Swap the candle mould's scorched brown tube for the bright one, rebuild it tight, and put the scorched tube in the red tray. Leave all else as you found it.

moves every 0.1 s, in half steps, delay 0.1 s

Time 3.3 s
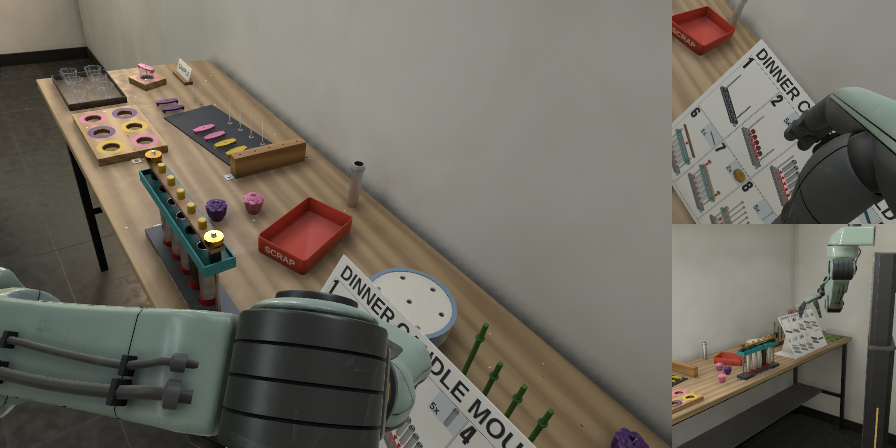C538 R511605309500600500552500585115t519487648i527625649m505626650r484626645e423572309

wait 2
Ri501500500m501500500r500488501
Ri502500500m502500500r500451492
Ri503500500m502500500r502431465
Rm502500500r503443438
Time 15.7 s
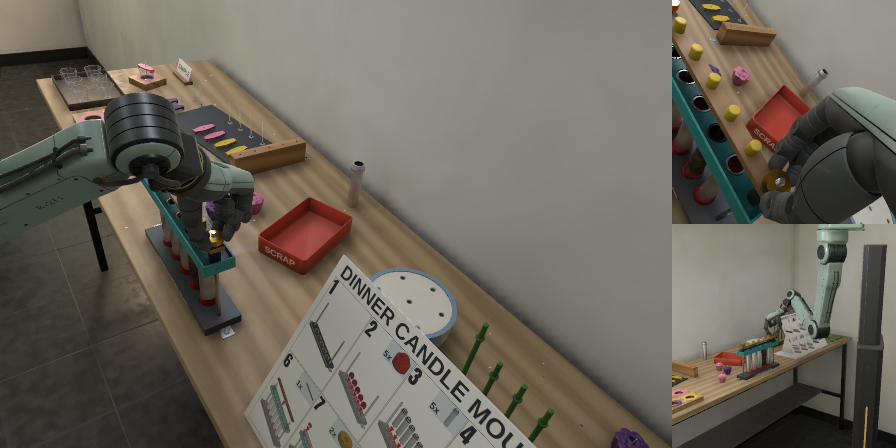C538 R465620390501600500544499590019t522536649i530577650m508572649r487552568e376596353

Rt499511497i499493498m500496498
Rt500499500i500500501m501500500
Ri500501500m501500500
Rt500499500m500501500
Ri500502500
R496500501t500499500i500503500m500502499
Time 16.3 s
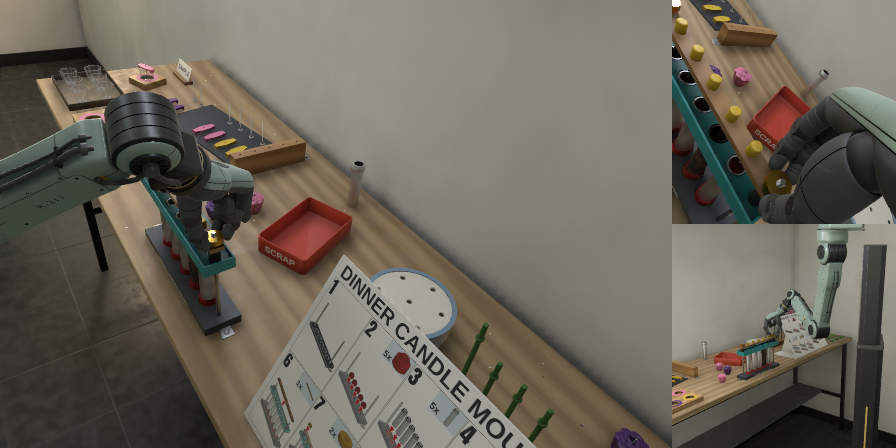C538 R464620390501600500543499590023t521533649i530578650m508574650r487552568e376595353

Rt500495500i500505500m500507500r500499502
Rt499491500i500507500m500513500r500498506
Rt499491500i500508500m500515500r500499506
Rt499496500m500508500r500499507
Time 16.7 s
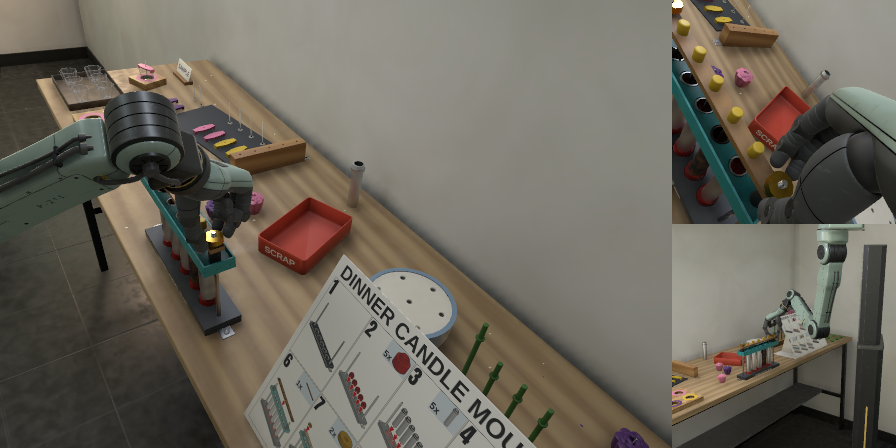C538 R464620390501600500543500590035t521528649i530583651m508582650r487551570e376595353

Rm500501500r500499506
R502500499500502500500t499500500r500498505
R521498508500514500500
R546496517500528500500
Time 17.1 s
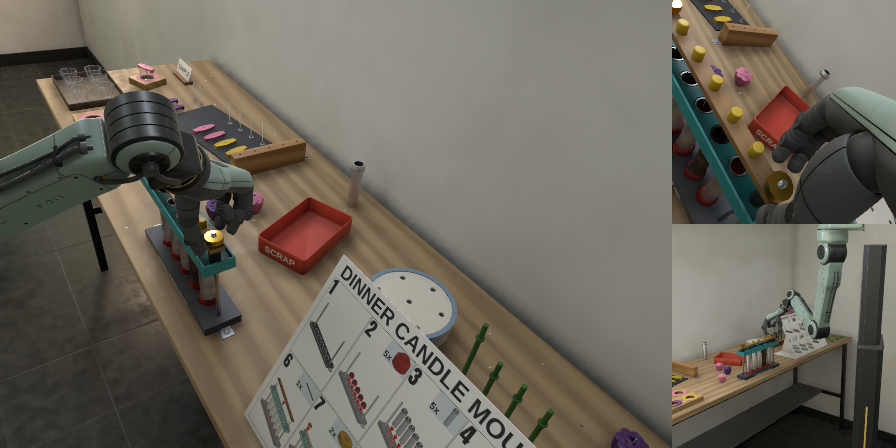C538 R464620390501600500543500590046t520524649i530589651m508589649r487549579e376595353

R547496527500524500500
R535498535500512500500
R513498540501506497500t502506499
R491498543501504497500t505509499
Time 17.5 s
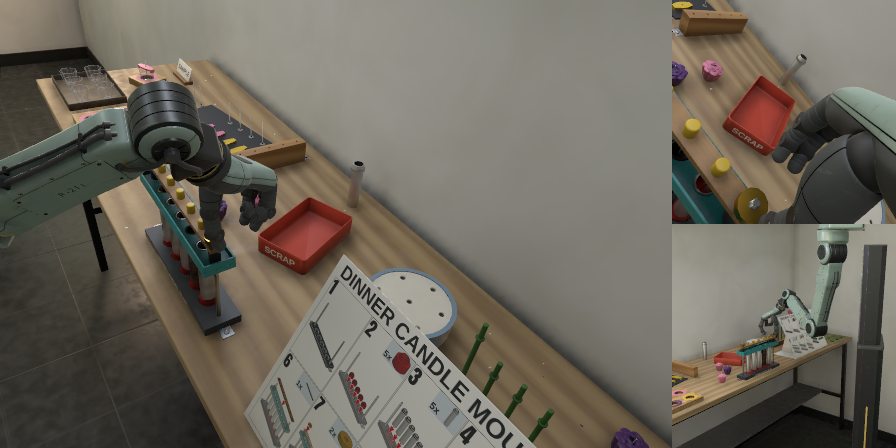C538 R473619395500600500557500582052t516517649i530589651m508588649r487548579e381594355

R469500533t507509499
R453500518500504500500t511505500
R453500492t510499501
R465502471500504500500t506496501
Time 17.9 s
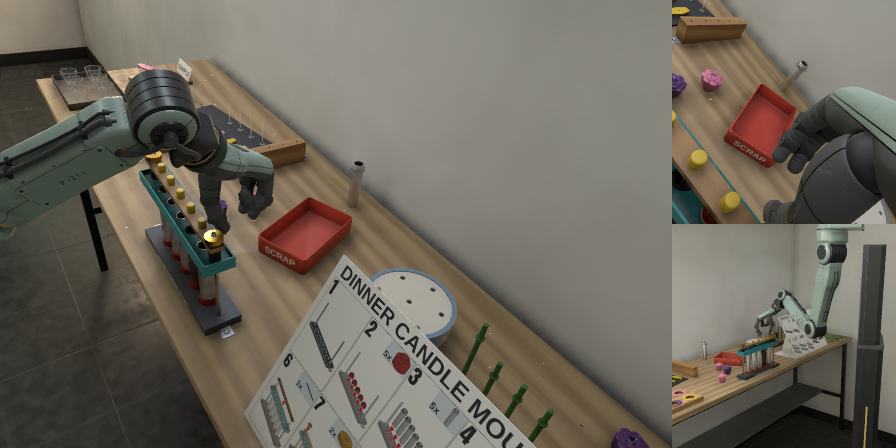C538 R469619402501600500559500581039t519531647i530589651m508588649r487548580e377595356

R489500461t500495501
R510500459501504502500t497495501
R528500470t494496501
R541500484500502500500t492498500
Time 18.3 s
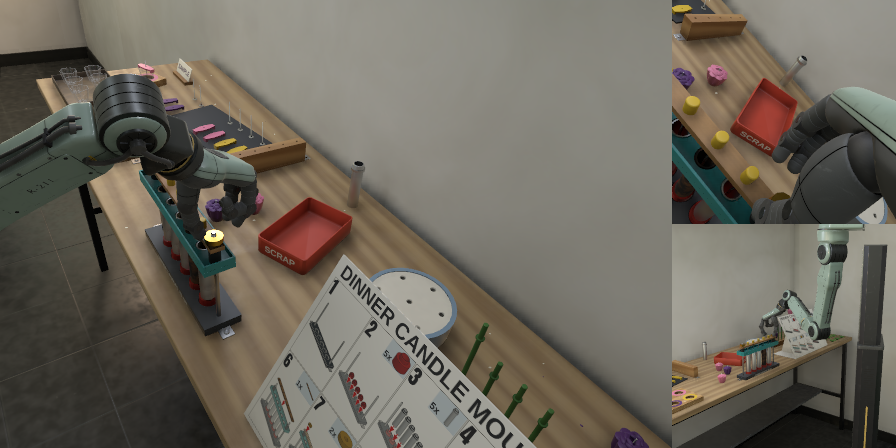C538 R465619394500600500561499579044t526525649i530589651m508588649r487548580e373596354

R544500506499502498500t491502499
R536500526500502500500t494507499
R518498541500504500500t498509499
R496498546t502509499
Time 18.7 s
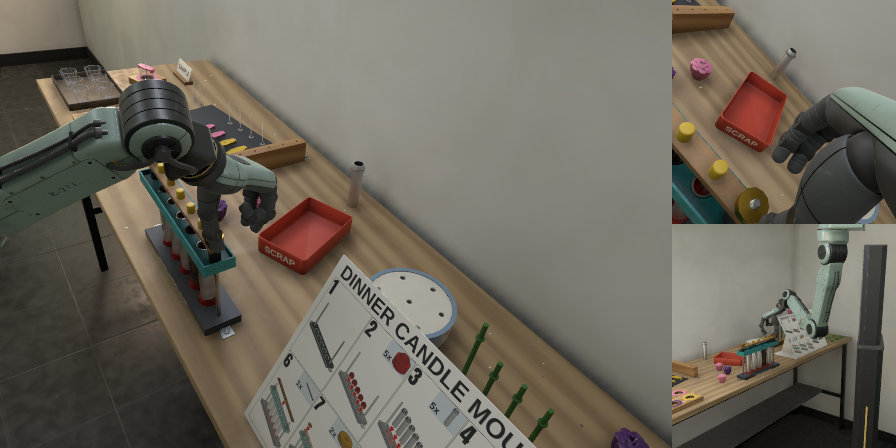C538 R473619394500600500562500578052t515518649i530589651m508588649r487548580e379594355

R474498536499502498500t505508500
R458500518500504500500t508504500
R456500495t508499501
R464502474500504500500t506495501
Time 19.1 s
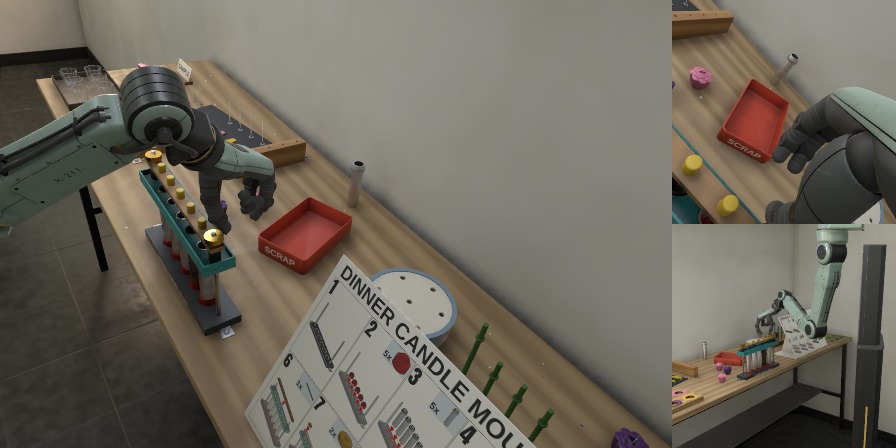C538 R469618401501600500564500577038t515532647i530589651m508588649r487548580e377595356

R483502461t503491502
R505502456500502500500t500489502
R524502465500504500500t496489502
R541500478t492492501
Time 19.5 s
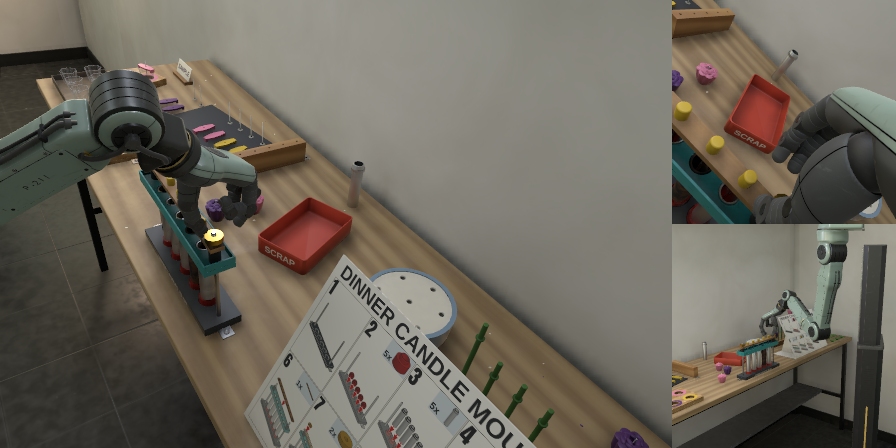C538 R465618395501600500566499575042t528527648i530589651m508588649r487548580e372597354

R545500502498502501500t491499500
R540500525500502500500t493504499
R520498540500502500500t496508499
R498498545500502500500t501509499
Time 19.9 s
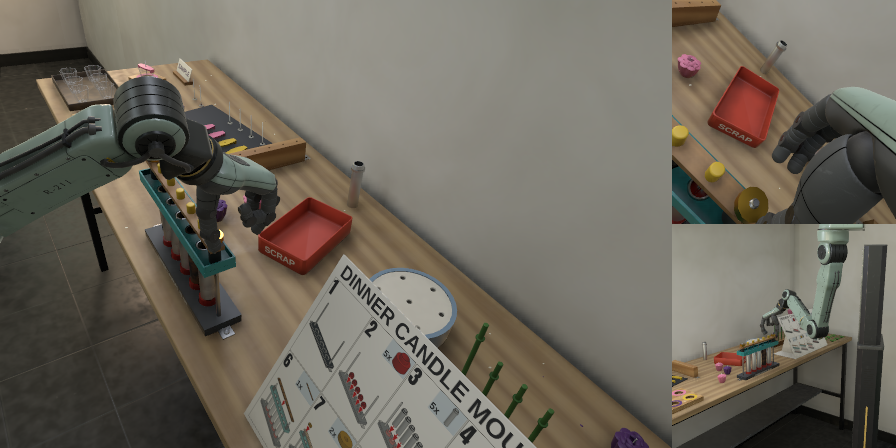C538 R473619393500600500568500573054t516515649i530589651m508588649r487548580e378595355

R477498537500504500500t505509499
R459500524500504500500t510506500
R452500501500504500500t514500501
R457500478500504500500t511494502
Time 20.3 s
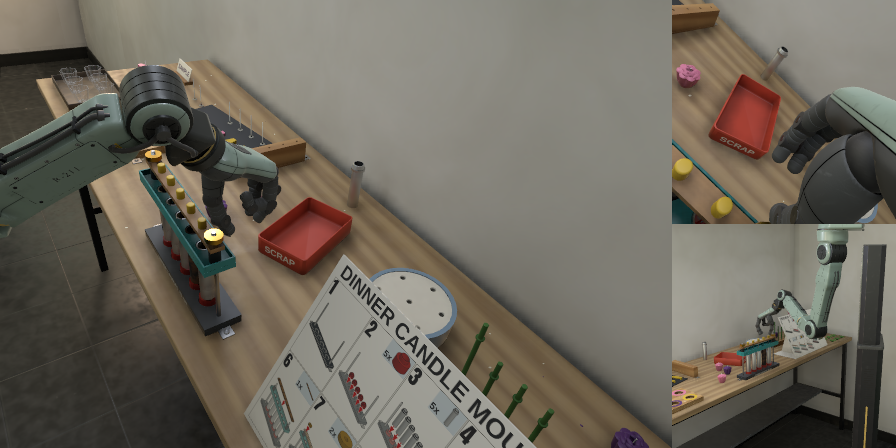C538 R471618400501600500569500572038t513532647i530589651m508588649r487548580e376595356

R477500461500504500500t506490502
R500500456500504500500t501490502
R502502461t498493501
R491504473t495496501
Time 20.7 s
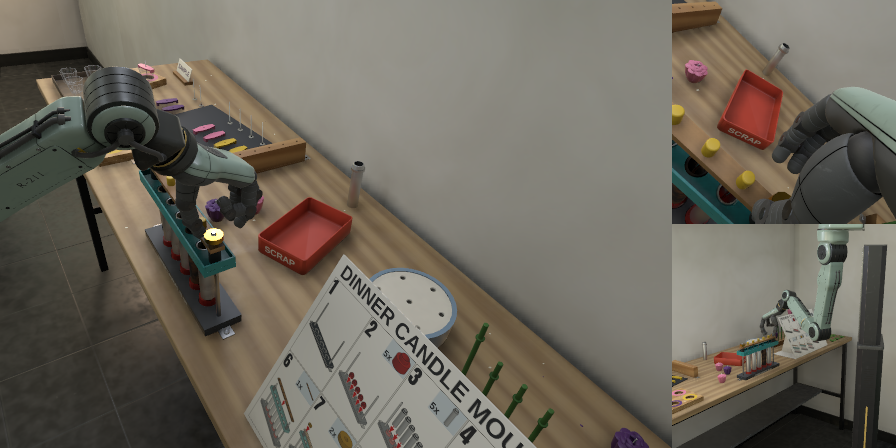C538 R465618394501600500571499570044t527525649i530589651m508588649r487548580e370597354

R487502487t496500500
Rt497502499
hold
hold
